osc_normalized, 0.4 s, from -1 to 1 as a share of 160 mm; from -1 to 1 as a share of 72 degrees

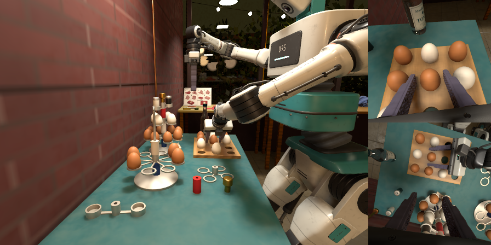R 441 -280 308, 0 0 -100, 0 100 0, 56. L 332 -289 34, 3 -71 -71, -100 -4 0, 59. Base. Camera 483 698 339, 1 -98 -21, -100 0 -1

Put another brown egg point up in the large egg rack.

[0.000, 0.000, 0.000, 0.000, 0.000, 0.000, 0.12, 0.000, 0.000, 0.000, 0.000, 0.000, 0.000, 0.37, 0.000, 0.000, 0.000]
